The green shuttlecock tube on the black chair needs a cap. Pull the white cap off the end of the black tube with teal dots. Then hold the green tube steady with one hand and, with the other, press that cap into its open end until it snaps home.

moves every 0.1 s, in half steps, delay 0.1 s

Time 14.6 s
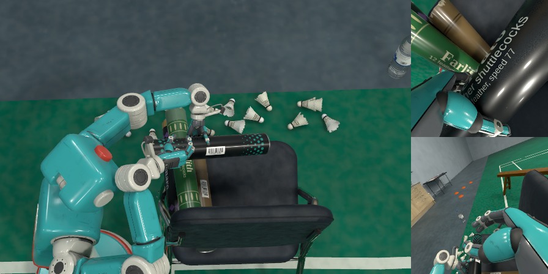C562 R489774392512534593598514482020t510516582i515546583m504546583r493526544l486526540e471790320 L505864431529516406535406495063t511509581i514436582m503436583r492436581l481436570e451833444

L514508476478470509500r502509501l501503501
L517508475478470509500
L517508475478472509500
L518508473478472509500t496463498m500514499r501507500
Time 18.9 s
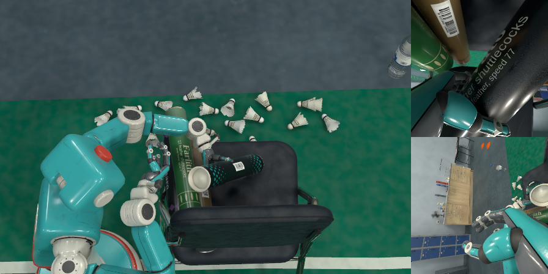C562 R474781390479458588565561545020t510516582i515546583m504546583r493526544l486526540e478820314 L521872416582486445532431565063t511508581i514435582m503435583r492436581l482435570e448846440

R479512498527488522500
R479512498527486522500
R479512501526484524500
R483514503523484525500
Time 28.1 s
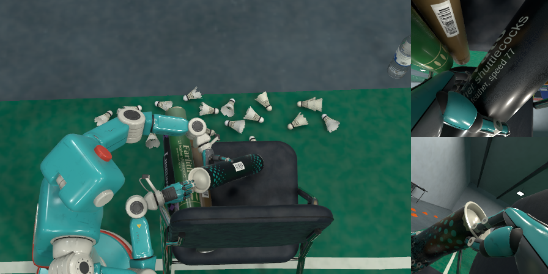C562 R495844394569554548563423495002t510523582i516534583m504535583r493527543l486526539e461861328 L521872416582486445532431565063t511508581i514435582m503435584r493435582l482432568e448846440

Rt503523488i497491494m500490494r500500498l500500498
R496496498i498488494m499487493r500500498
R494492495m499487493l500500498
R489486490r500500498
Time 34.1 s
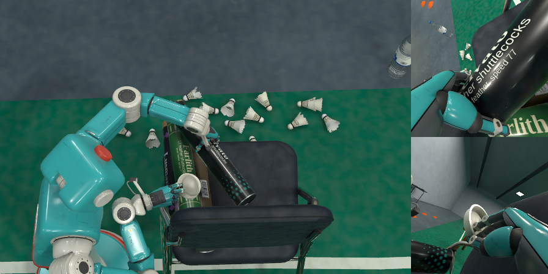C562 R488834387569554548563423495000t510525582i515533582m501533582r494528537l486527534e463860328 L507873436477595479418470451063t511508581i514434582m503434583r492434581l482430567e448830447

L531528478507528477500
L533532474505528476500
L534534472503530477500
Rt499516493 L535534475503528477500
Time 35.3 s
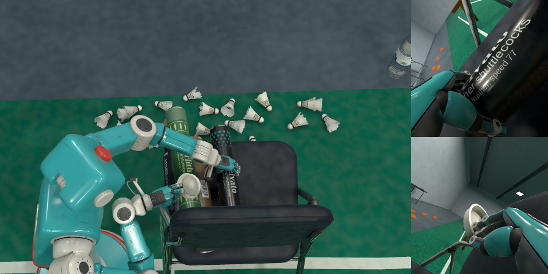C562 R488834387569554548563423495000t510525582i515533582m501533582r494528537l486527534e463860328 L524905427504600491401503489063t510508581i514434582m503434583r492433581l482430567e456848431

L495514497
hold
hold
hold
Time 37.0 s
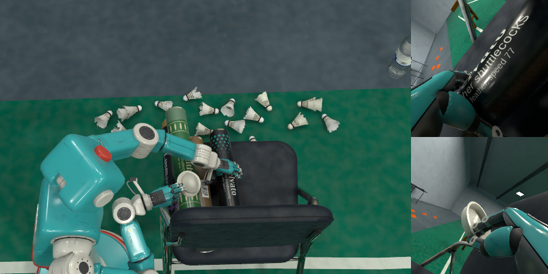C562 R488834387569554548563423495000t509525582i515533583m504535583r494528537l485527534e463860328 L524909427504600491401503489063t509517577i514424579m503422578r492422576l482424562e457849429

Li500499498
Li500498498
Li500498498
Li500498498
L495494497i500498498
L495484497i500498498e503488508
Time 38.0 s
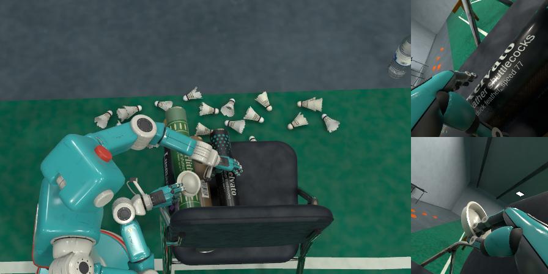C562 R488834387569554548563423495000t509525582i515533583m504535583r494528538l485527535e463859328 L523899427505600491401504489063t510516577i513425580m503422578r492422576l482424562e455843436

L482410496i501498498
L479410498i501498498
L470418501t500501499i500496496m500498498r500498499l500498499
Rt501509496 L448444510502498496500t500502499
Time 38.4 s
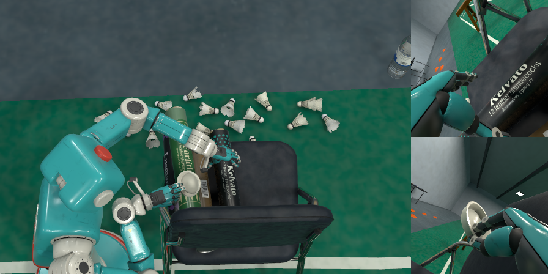C562 R488834387569554548563423495000t509525582i515533583m504535583r494528538l485527535e463859328 L519881427505600491401504489063t510516577i514423579m503421578r492422576l481424562e449835445

L423472520505496494500i500497497r500498499
L410490524506496492500
L406498527504496491500
L403500528504494491500
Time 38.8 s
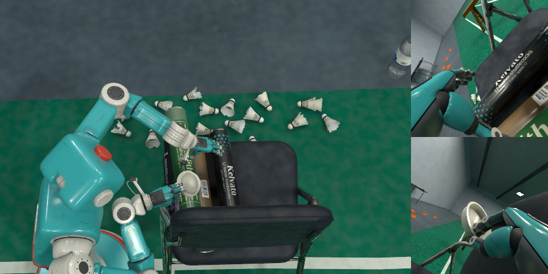C562 R488834387569554548563423495000t509525581i515533583m504535583r494528538l485527535e463860328 L501877433511599496402510486063t510518576i514420576m503420576r492420575l481423561e432829454

L406500527504494491500
L424498522505496494500
L445498515504498497500
L470500507501498498500
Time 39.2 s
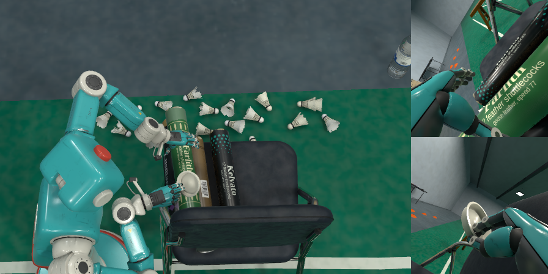C562 R488834387569554548563423495000t509525581i515533583m504535583r494528538l485527535e463859328 L485877437516599499403516483063t510518576i514420576m503420576r492420575l481423561e419820456

L488500501
L496500498500500500500
L498498499
L498498499
L500502500
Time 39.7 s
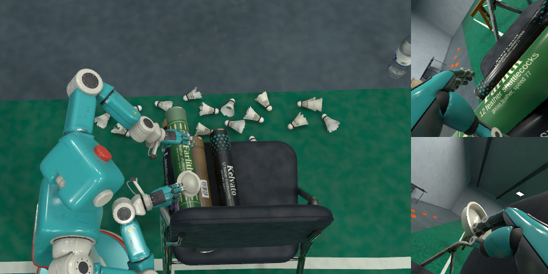C562 R488834387569554548563423495000t509525581i515533583m504535583r494528538l485527535e463859328 L484877438516599499403516483063t510518576i514420576m503420576r492420575l481423561e418820456

L506524501
L513546502502502501500
L511552501
L507550499
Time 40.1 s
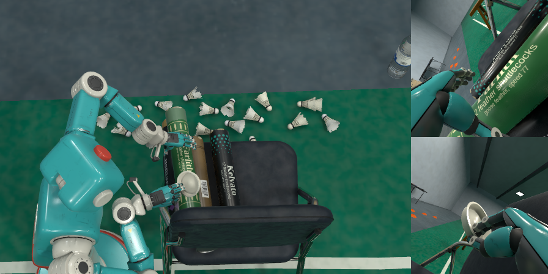C562 R488834387569554548563423495000t509525581i515533583m504535583r494528538l485527535e463859328 L486885438516599500403515484063t510518576i514420576m503420576r492420575l481423561e422825456

L505542498
L505534498
L503524499
L501516498
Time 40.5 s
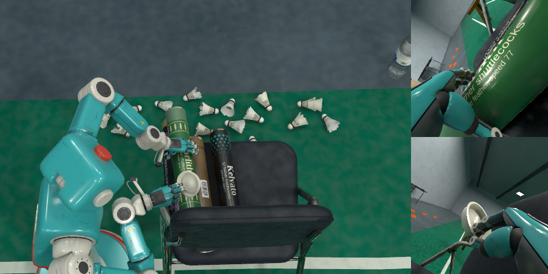C562 R488834387569554548563423495000t509525581i515533583m504535583r494528538l485527535e463859328 L487893438516599500403515484063t510518576i514420576m503420576r492420575l481423561e425830455

hold
hold
hold
Lt500492504i500510506m500511506r500512506l500510508
Lt500488506i500511507r500513506
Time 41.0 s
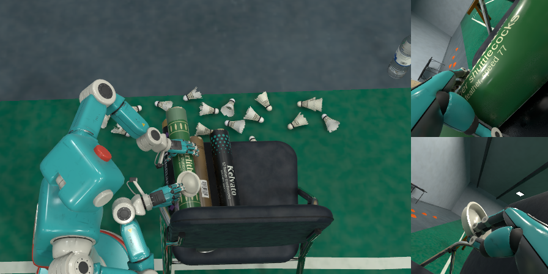C562 R488834387569554548563423495000t509525581i515533583m504535583r494528538l485527535e463859328 L488894438516599500403515484063t510517576i514421576m503420577r492420575l481423561e426830454

Li500513505m500511505r500512504l500510506
Lt500498501i500504501m500511501r500511501l500508504
Rt501509497i499496498 Lt501505497i500502501m500512501r500501500l500498499
Lt501486504i500507502m500501500r500501500l500495497
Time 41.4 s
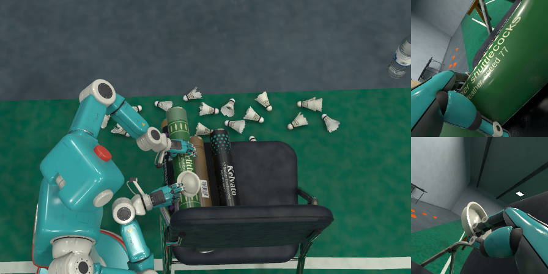C562 R488834387569554548563423495000t510525581i515533583m504535583r494528538l485527535e463859328 L488894438516599500403516484063t509515578i514429581m503435582r492435580l481435569e426830455

Lt501464505i500514504m500502501r500502500l500497498
Lt501449499i500522503m500508500r500506501l500502501
Lt502451495i499527503m500515500r500510501l500503502
Li499529503r501511501l500503502
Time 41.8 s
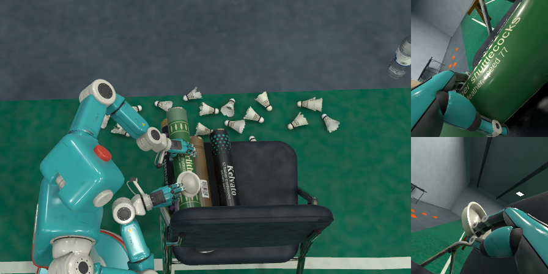C562 R488834387569554548563423495000t510525581i515533582m504534583r494528538l485527535e463859328 L488894438516599500403516484063t509507581i514429581m503433583r492433580l482432568e426830455

L498498499m500515499
L498496499
L498494499
L498494499
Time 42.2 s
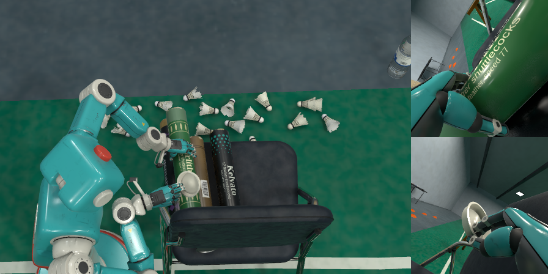C562 R488834387569554548563423495000t510525581i515533582m504534583r494528538l485527535e463860328 L488894438516599499403515484063t510508581i514429581m503434583r492434580l482434569e425830455

L498494499
L498492499
L498492499t500453494r500510501
hold
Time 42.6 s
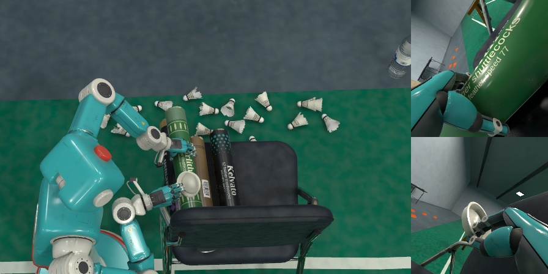C562 R488834387569554548563423495000t510525581i515533582m504534583r494528538l485527535e463859328 L488892438516599500403515484063t511508581i514429582m503434583r492434580l482434569e425829455

hold
hold
Lt500452494i500525502m501512499
hold
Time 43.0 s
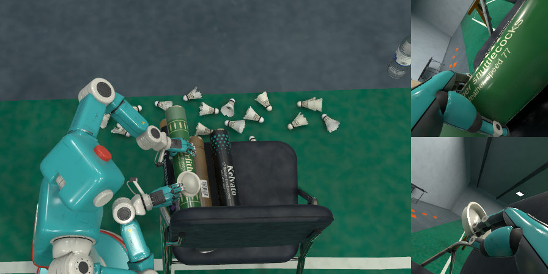C562 R488834387569554548563423495000t510525581i515533582m504534583r494528538l485527535e463859328 L488892439516599500403515484063t510509581i514432582m503436583r491435581l482434569e425829455

L496498498
L495498497
hold
hold
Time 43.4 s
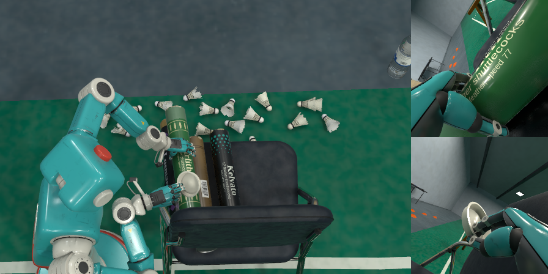C562 R488834387569554548563423495000t510525581i515533582m504534583r494528538l485527535e463859328 L487892438516599500403515484063t509508581i514431582m503435583r492435581l482434569e425829455

hold
L499490497t500457498i499521503m500511500r501508501l499500500
L498478499t500460499i499518503m500509500
L496458500t501463500i499516502m500508500r500507501
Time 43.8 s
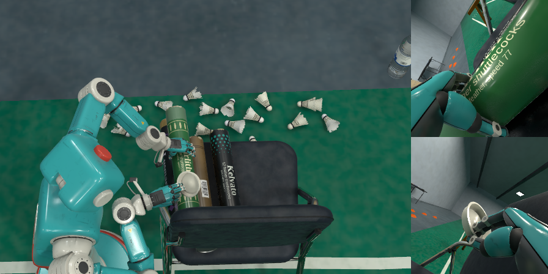C562 R488834387569554548563423495000t510525581i515533582m504534583r494528538l485527535e463860328 L487891438516599499403515484063t508509580i514433583m503436583r492435581l482434569e424828455

L496438500499498502500t502464501i499514502r500506501
L491432504496490507500t502466501i499513502m500507500
L487438509496484513500t502467502r501505501l500499500
L482450513496478518500i499513503
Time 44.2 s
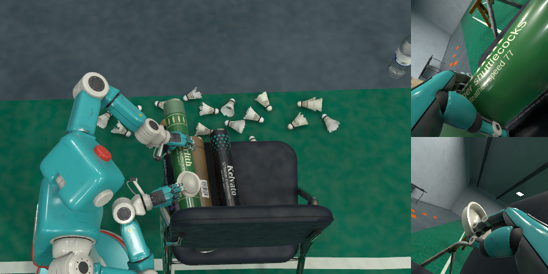C562 R488834387569554548563423495000t510525581i515533582m504534583r494528538l485527535e463859328 L486879439512599499403512479063t509509580i514431582m503435583r491435581l481434569e420821456

L479458516494474521500t501468502
L476462517492472525500m501507500l500501500
L476464517490472524500t501469502i499512502l500499499
L477466515490472524500t501470502l500497499
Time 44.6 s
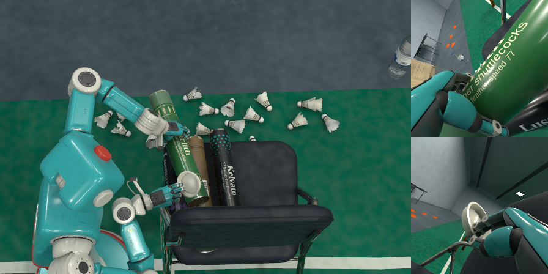C562 R488834387569554548563423495000t510525581i515533582m504534583r494528538l485527535e463859328 L481870443496600494408494460063t509509581i514432583m503435583r492434581l482434569e417817456

L480468512488472523500l500496498
L486470511487472521500
L488474510486470520500
L491476509485470521500r500505501l500501500
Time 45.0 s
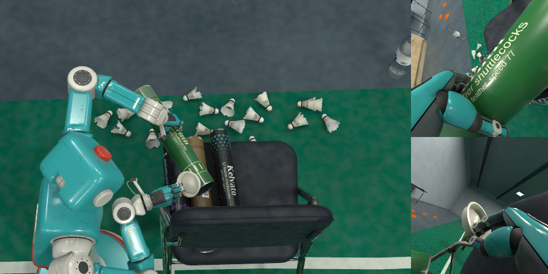C562 R488834387569554548563423495000t510525581i515533582m504534583r494528538l485527535e463860328 L478864446483597483421476444063t509509581i514431582m503435583r492434581l482430567e418817456

L491476509485472521500
L492478507486472520500
L493480505484472519500i499512503l500498499
L497484501482472518500
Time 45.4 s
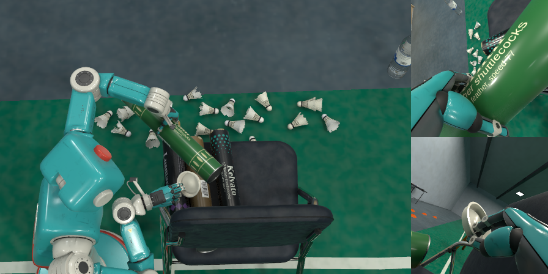C562 R488834387569554548563423495000t510525581i515533582m504534583r494528538l485527535e463860328 L476859447474591467440458432063t509509581i514431582m503435583r492434581l482431567e421819456

L500486500483472516500
L503488499481472515500
L504490497481472515500
L504492497481472515500
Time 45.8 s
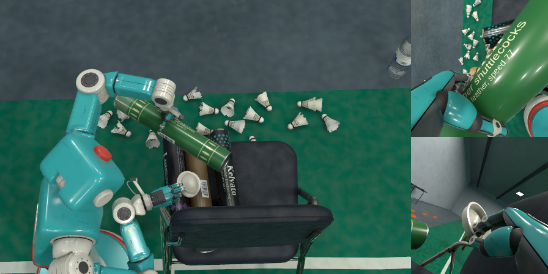C562 R488834387569554548563423495000t510525581i515533582m504534583r494528538l485527535e463860328 L476856447472581449460442429063t509508581i514431582m503434583r492434581l482429566e426821455

L504492496481472515500e528506498
L508492493479472514500
L511494492480472512500t500472502m500509500
L513500488480472512500
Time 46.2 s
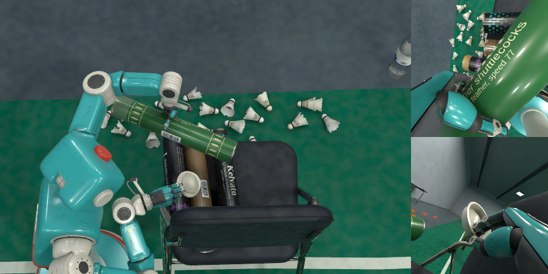C562 R488834387569554548563423495000t510525581i515533582m504534583r494528538l485527535e463860328 L478855446476569432482428433063t509508581i514431582m503434583r492434581l482429566e430822455

L515502487479470512500
L515502487479470512500
L515502487479472510500
L516502486479472510500
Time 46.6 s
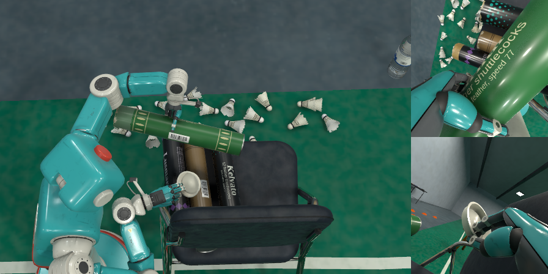C562 R488834387569554548563423495000t510525581i515533582m504534583r494528538l485527535e463860328 L483855443488554417505417445063t509508581i513431582m502434583r491434581l482429566e434824454

L517504484479472510500
L521506481479472510500
L521508479478472509500t499472502i500512502m501509500
L522508478478472509500
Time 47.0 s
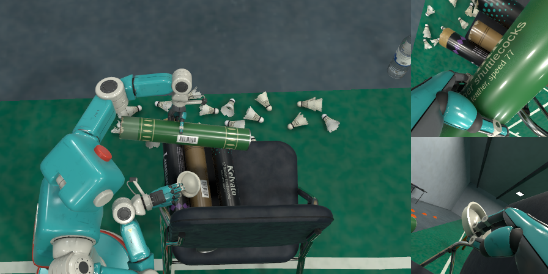C562 R488834387569554548563423495000t510525581i515533582m504534583r494528538l485527535e463860328 L487856440501542409519411459063t509508581i513431582m502434583r492434581l482429566e438827452

L522508478478472509500
L524510479478472509500
L524510479478470509500
L526510475478470509500
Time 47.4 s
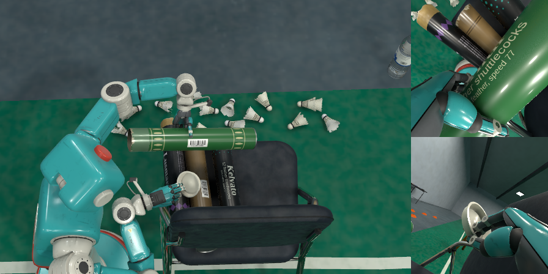C562 R488834387569554548563423495000t510525581i515533582m504534583r494528538l485527535e463860328 L494858435521525405534407483063t509508581i514430582m503434583r492434581l482429566e441830451

L526512475478472509500
L527514473479472507500
L528514471479472507500
L528512471479472507500
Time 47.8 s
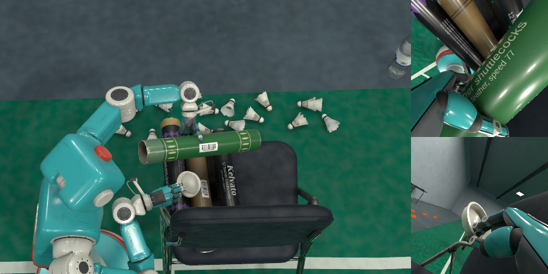C562 R488834387569554548563423495000t510525581i515533582m504534583r494528538l485527535e463860328 L501861430540511409540409507063t509508581i514431582m503434583r492434581l482429566e443833449

L530514472478472509500
L530514472478472509500
L528514471479472507500
L529514470477470506500
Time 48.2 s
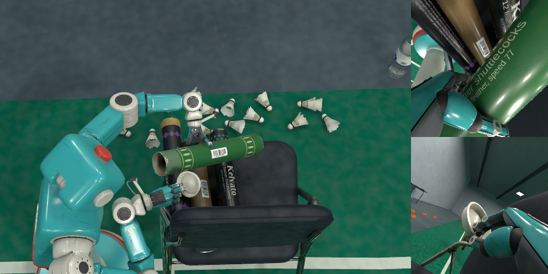C562 R488834387569554548563423495000t510525581i515533582m504534583r494528538l485527535e463860328 L508864425556500417542414528063t509508581i514431582m503434583r492434581l482429566e445838446

L531514469477470506500
L533514470477472506500t498472502m501509500
L531516469479472507500
L528516471479474507500e513518482
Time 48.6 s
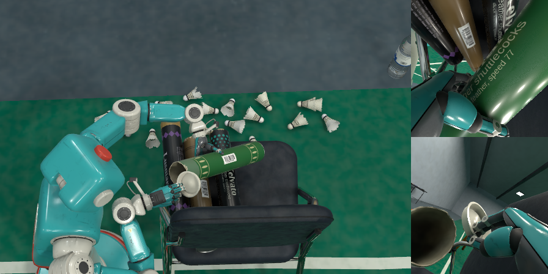C562 R488834387569554548563423495000t510525581i515533582m504534583r494528538l485527535e463860328 L516867420572490432538422551063t509508581i514431582m503434583r492434581l482429566e446843443

L524516474481476506500
L516514481488484505500
L507510490495492502500
L502504496497496501500
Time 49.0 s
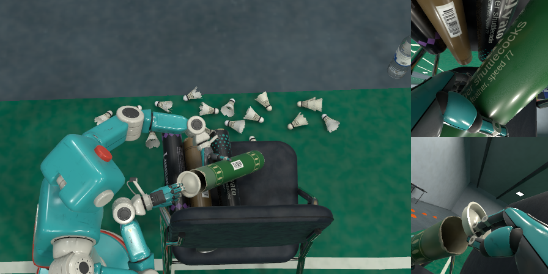C562 R488834387569554548563423495000t510525581i515533582m504534583r494528538l485527535e463860328 L521871416582486444532431564063t508508581i514431582m503434583r492434581l482429566e448846441

hold
Lt500473502i500511502
hold
hold
